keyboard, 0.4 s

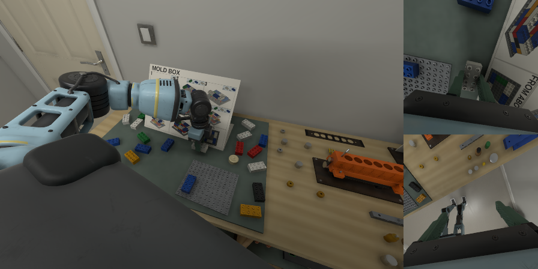R 445 234 -3, 0 100 0, 84 0 -54, 110. L -8 510 445, -1 100 1, 38 -1 93, 30. Base. Head 33 45. Camera 565, 0 71 71, 100 0 0

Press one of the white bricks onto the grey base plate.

L> r19 s80 x30
